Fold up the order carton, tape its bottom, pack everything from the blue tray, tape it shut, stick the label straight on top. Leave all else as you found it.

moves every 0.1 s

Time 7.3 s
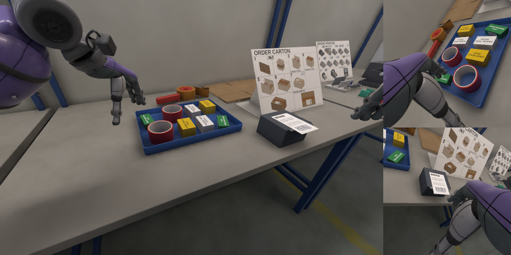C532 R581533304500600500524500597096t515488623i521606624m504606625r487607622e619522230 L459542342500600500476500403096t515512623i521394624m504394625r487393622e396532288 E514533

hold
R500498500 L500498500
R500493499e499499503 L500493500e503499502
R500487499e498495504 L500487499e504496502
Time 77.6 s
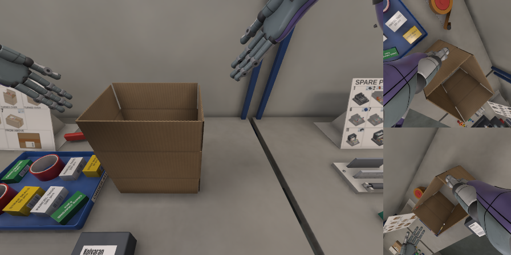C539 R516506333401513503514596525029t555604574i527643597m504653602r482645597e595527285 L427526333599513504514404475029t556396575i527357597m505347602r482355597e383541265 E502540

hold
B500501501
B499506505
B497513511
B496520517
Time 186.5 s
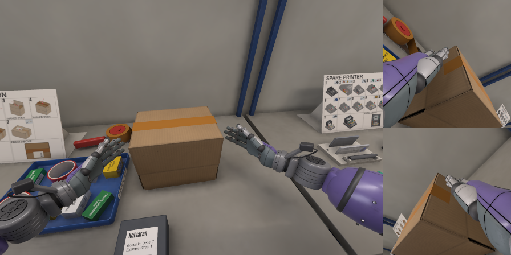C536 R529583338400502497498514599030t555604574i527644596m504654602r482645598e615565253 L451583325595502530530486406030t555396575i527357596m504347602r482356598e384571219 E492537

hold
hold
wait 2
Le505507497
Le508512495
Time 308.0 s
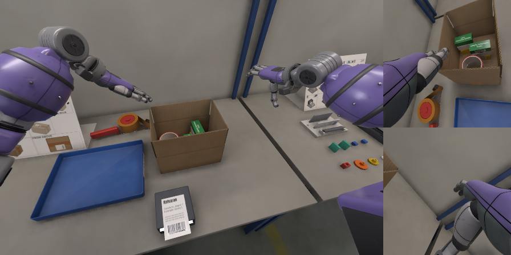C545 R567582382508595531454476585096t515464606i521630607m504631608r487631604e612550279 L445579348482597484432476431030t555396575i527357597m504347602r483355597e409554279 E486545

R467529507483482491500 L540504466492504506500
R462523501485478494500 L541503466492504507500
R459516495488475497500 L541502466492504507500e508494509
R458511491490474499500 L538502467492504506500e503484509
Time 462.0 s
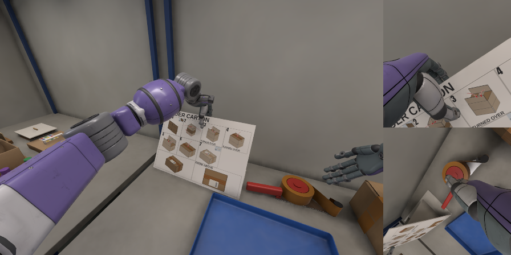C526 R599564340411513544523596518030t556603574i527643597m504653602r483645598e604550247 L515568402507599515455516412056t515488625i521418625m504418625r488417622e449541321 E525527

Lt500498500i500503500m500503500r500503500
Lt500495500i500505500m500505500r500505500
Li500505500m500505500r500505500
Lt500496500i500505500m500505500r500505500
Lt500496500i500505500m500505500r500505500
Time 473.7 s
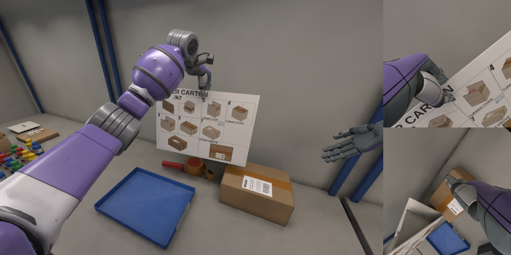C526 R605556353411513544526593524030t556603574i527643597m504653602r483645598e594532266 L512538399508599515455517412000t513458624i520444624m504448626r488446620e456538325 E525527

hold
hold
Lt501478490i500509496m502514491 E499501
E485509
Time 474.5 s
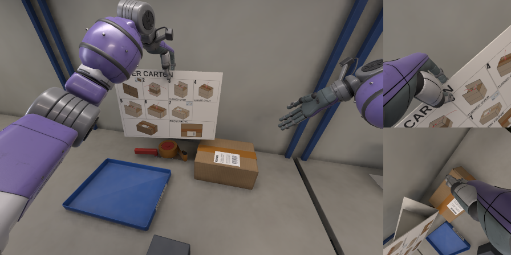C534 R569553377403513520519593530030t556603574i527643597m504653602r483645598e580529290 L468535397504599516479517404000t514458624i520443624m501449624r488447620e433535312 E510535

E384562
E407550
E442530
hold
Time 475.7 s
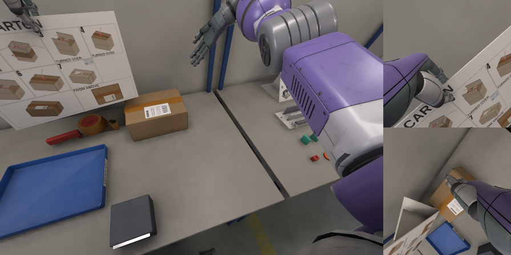C548 R495548396404513475504593535030t556603574i527643597m504653602r483645598e544524323 L399530367496599516524517404000t514459624i520443624m502449625r487446620e402531276 E483549

L540495484500502500500t500478490m503513492r501501500
L542497484500502500500
L540501485500502500500
L539504485500502500500
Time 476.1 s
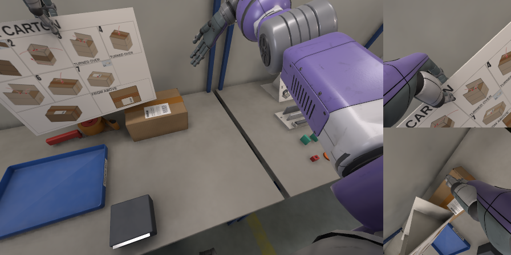C548 R495548396404513474503593535030t556603574i527643597m504653602r483645598e544524323 L416529361496598517521518404000t514459624i521443624m503448625r488447620e402535276 E483549

L540506485499502500500
L540506485499502500500
L540507485499502500500
L540508485500502500500
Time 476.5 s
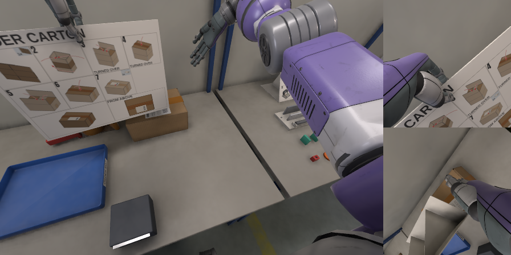C548 R495548396404513475504593535030t556603574i527643597m504653602r483645598e544524323 L433532354496599517518517403000t514459624i521443624m503449625r488447620e405539278 E483549

L540509485500502500500
L540510485500503500500e509505505
L540511485e503496503
L539511485500502500500e499487501
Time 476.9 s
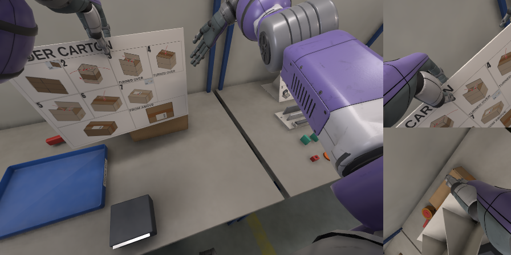C548 R495548396404513474503593536030t556603574i527643597m504653602r483645598e544523323 L450537348497598517515518403000t514459624i521444624m503449625r488447620e409541280 E483549

Re501504500 L538512485499502499500e499484502
L538513485499502499500e502485504
L538515485500502500500e507490507
Re500499500 L537515486500502500500e510492508
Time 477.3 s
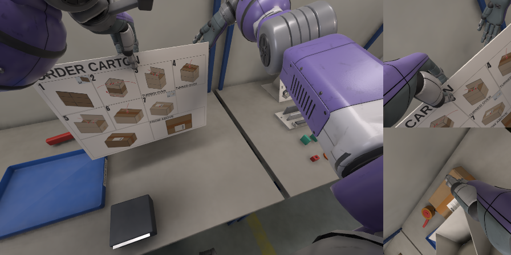C548 R495548396404513474504593535030t556603574i527643597m504653602r483645598e544525323 L467543341497599517513517402000t514459624i521443624m503448625r488447620e410536282 E483549

L538517486500502500500e513493509
L537517486500502500500e514492509
L536519486500502500500e516493510
L535519487500502500500e519500511
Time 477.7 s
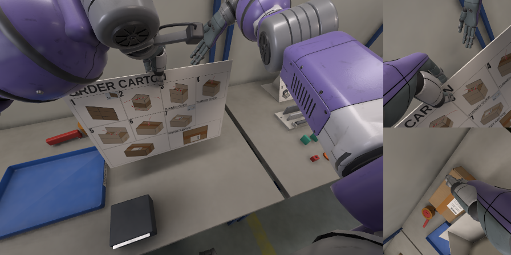C548 R495548396404513474503593536030t556603574i527643597m504653602r483645598e544524323 L483551335498598517510517402000t514459624i521443624m503449625r488447620e416533286 E483549

Re501502500 L535521487500502500500e520500510
L535523487499502500500e519490509
L532523487500502500500e520487509
L530524488e521498508
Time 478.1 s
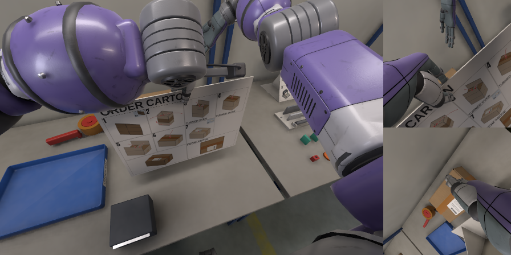C548 R495548396404513475503593536030t556603574i527643597m504653602r483645598e544523323 L498562329498599517507517402000t514459624i521443624m503449625r488447620e425530290 E483549

Re501504500 L518514493
L506503498
hold
hold
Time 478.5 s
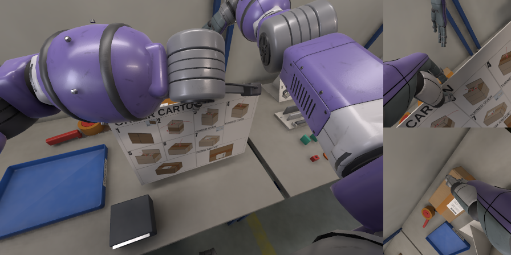C548 R495548396404513475504593535030t556603574i527643597m504653602r483645598e544524323 L502565327499599517507517402000t514459624i521443624m503448625r488447620e429531292 E483549

hold
hold
L499509498500501500500
L498518496500502500500
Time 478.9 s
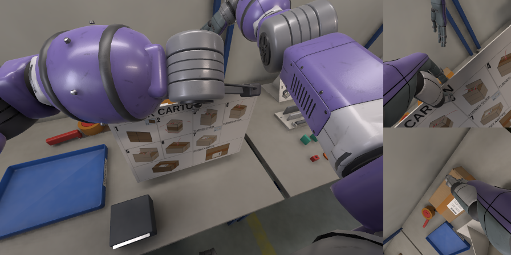C548 R495548396404513475504593535030t556603574i527643597m504653602r483645598e544524323 L502567327499599517506517402000t514459624i521443624m503449625r488447620e429532292 E483549

L498521495500502500500
L498519496
L499517498
L500514499
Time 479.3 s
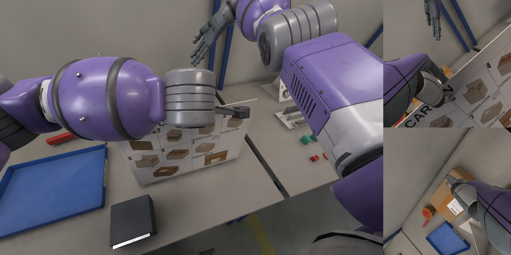C548 R495548396404513475504593535030t556603574i527643597m504653602r483645598e544524323 L501576326499599517505517402000t514459624i521443624m503449625r488447620e427537291 E483549

L500507499
Lt501478490i500510496r500501500
hold
hold
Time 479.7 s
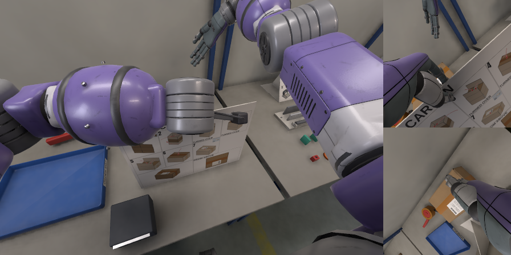C548 R495548396404513475504593535030t556603574i527643597m504653602r483645598e544524323 L501578325499599517505517402000t515459624i521444624m503449625r488448620e427539290 E483549

hold
hold
L499499500
hold
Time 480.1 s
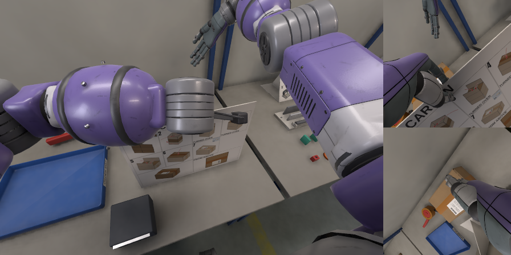C548 R495548396404513475504593535030t556603574i527643597m504653602r483645598e544524323 L501578325499599517505517402000t515459624i521444624m503449625r488448620e427539290 E483549

hold
hold
L498501509t500483493i499507497m502511493e497497499
Re500501500 L495504517t499488495i499505498m502510494e495497498
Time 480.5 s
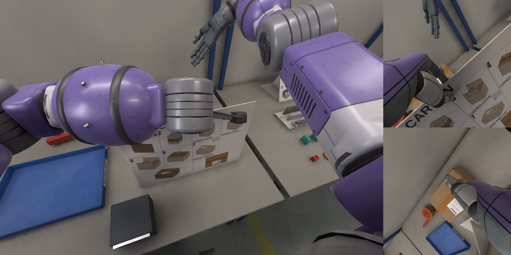C548 R495548396404513475503593535030t556603574i527643597m504653602r483645598e544524323 L501578327499599517504517402000t515459624i521443624m504448625r488448620e426538290 E483549

L493505521t499490496i499503499m501508496r500499501
L493505521t499492497i500502499m500507497
L493505520t499493498i500501500m500506497
L494506519t499494498
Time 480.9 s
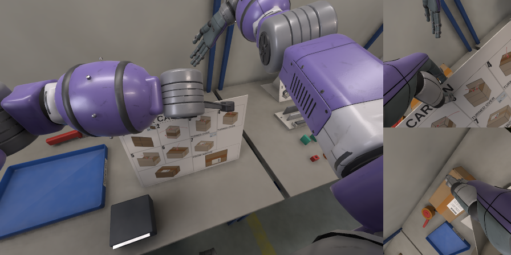C548 R495548396404513475504593535030t556603574i527643597m504653602r483645598e544524323 L498580336499599517504517402000t515459624i520442624m504447626r488447621e425539289 E483549

L494508519t499495499m500506497
L494508519
L494509519t500496499e498501499
L494510519
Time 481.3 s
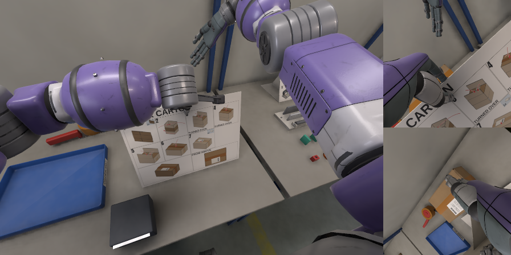C548 R495548396404513475504593535030t556603574i527643597m504653602r483645598e544524323 L495583344499599517505517401001t515459624i520440625m504447626r488447621e424540289 E483549

L494510519i500503499
L495509517501501500500
L497506511
hold
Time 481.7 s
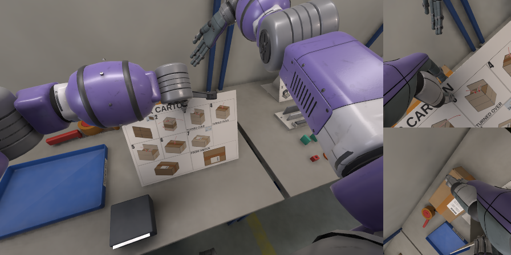C548 R495548396404513475504593535030t556603574i527643597m504653602r483645598e544523323 L493586351499599516504516401003t515460624i520437626m504447626r488447622e424541289 E483549

L500501500
hold
Lt499497499i500504499m501505498
Lt500499500i500502500m500502500
Lt500501500i500499500m500499500r500499500
Lt500502500i500499500m500499499
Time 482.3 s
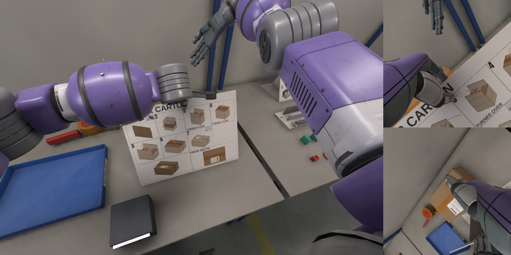C548 R495548396404513475504593535030t556603574i527643597m504653602r483645598e544523323 L493586351499599517504517401005t515460624i520435626m504446627r488446622e424541289 E483549

Lt500503500i500499499m500498499r500498500
Lt500503500i500499499m500498499r500497500
Lt500507500i500496500m500493500r500493500
Lt500512500i500489500m500487499r500488500
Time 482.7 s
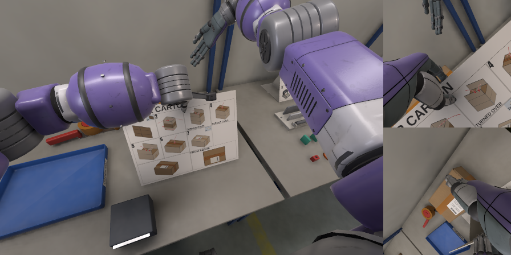C548 R495548396404513475504593535030t556603574i527643597m504653602r483645598e544523323 L493587351499599517504517402012t515464624i520432625m504442626r488442622e424541289 E483549

Lt500516500i501485499m500484499r500489500
Lt500517500i501485500m500483500r500487500
Li500492500r500488500
Li500499500r500490500
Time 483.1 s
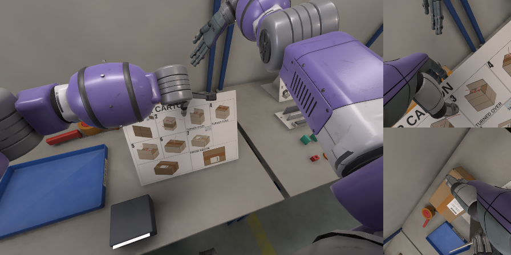C548 R495548396404513475504593536030t556603574i527643597m504653602r483645598e544523323 L493587351499598517504517402049t515483624i521415625m504422626r488425622e424541289 E483549

Li500503500
Li500504500
L500498500i500504500
L499489502
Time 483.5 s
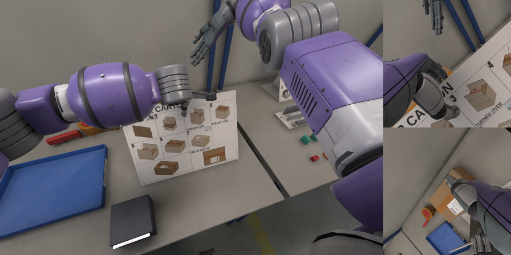C548 R495548396404513475504593535030t556603574i527643597m504653602r483645598e544523323 L493586351499598517504517402050t515485624i521420625m504421626r488420622e424541289 E483549

L499478504
L498473506e500482503
L499473506
L498473506
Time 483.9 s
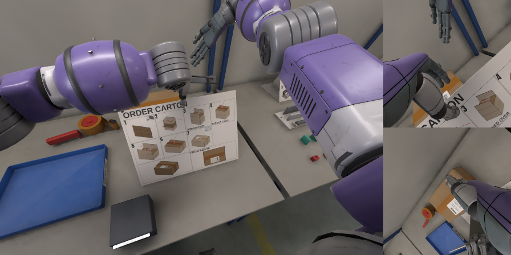C548 R495548396404513475504593535030t556603574i527643597m504653602r483645598e544525323 L493576353499598517504517402050t515485624i521421625m504421626r488420622e424535290 E483549

L498475505
L499485503
L500494501
hold
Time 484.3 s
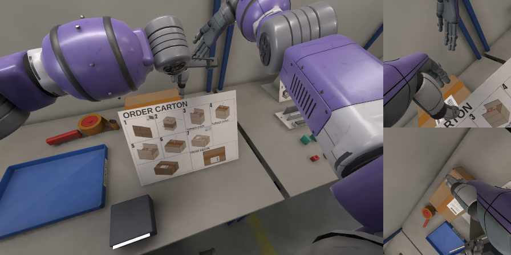C548 R495548396404513475504593535030t556603574i527643597m504653602r483645598e544525323 L492569355499599517504517402050t515485624i521421625m504421626r488420622e425531290 E483549

hold
R505501499501501501500 L496498496t500503500i500497500m500497500r500497500
R510503495502502501500e525546499 L492496492t500508500i500492500m500492500r500492500
R514506492502502500500e526541496 L491495491t500514500i500487500m500487500r500487500
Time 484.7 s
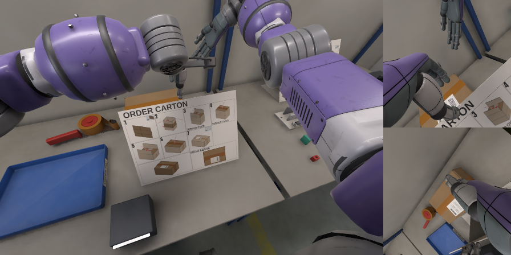C548 R498549395404513476504593537030t556603574i527643597m504653602r483645598e549535323 L490568353499598517504517402056t515489624i521417625m504417626r488417622e423531289 E483549

R513504491502501501500e521529495 L491494490t500517500i500484500m500484500r500484500
R513504493502502501500 L490495490t500517499i500486500m500483499r500487500
R513504493502502501500 L490494490t500513498i500491499m500487499r500488500
R512503493502502501500 L491494491t500507499i500493499r500492500
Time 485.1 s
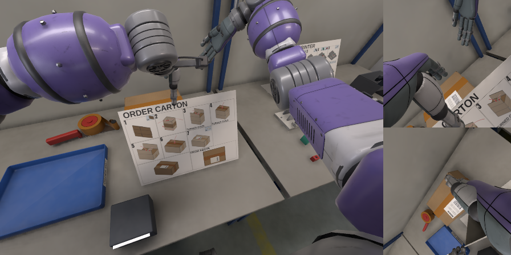C548 R503550392403513480504592540030t556603574i527643597m504653602r483645598e558546321 L486565349499598518504518402096t515509624i521399625m504397625r488398622e418530287 E483549

R514504493502502501500 L489494490
R526504486504503501500 L480489481e479492487
R540503476506503502500 L469482469e467488478
R542498467505502501500 L462477461e461488471
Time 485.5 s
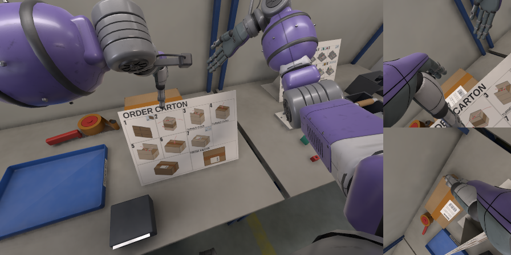C548 R514552386402513485505589545030t556603574i527643597m504653602r483645598e569557314 L478561341499598518504518402096t515512623i521394624m504394625r488394622e408527281 E483549

R534492462502499500500 L461477459e462489467
R517482465495494499500e523496491 L459477460e463489462
R500474473488490498500e510475506 L461478463e467489461
R495480485489492498500e502476510 L473485475
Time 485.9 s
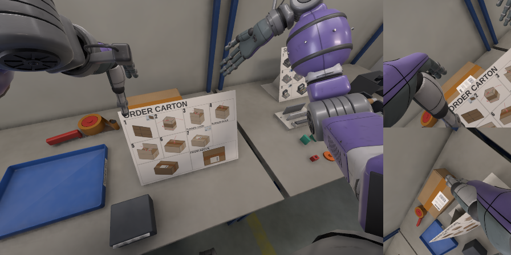C548 R522545371403513478504592540030t556603574i527643597m504653602r483645598e580557310 L461551324499598518504518402096t515512623i521394624m504394625r488394622e392523266 E483549

R497491494 L488494489
hold
R501500501500499500500
hold
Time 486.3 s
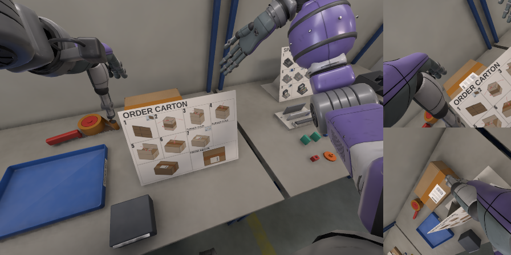C548 R522543369404513474503593536030t556603574i527643597m504653602r483645598e580554311 L458549321499598517504517402096t515512623i521394624m504394625r488394622e389522262 E483549

hold
hold
hold
hold
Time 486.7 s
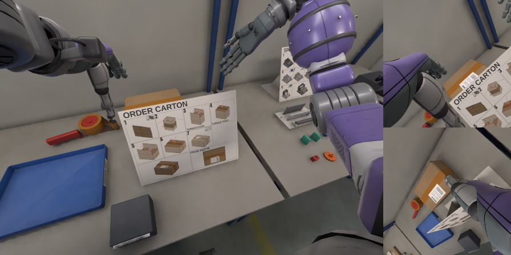C548 R521543370404513474503593536030t556603574i527643597m504653602r483645598e580554311 L458549321499598517504517402096t515512623i521394624m504394625r488394622e390522262 E483549

hold
hold
hold
hold
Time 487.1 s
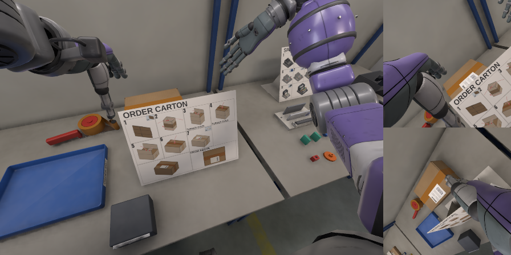C548 R521543370404513474503593536030t556603574i527643597m504653602r483645598e580554311 L458549321499598517504517402096t515512623i521394624m504394625r488394622e390522262 E483549

hold
hold
hold
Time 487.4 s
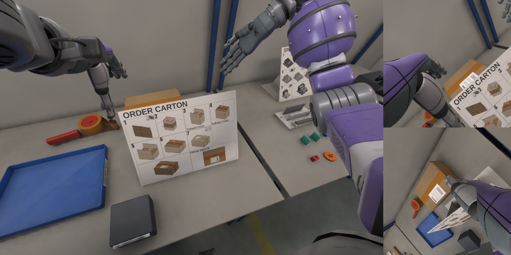C548 R521543370404513474503593536030t556603574i527643597m504653602r483645598e580554311 L458549321499598517504517402096t515512623i521394624m504394625r488394622e390522262 E483549

hold
hold
hold
hold
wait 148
done
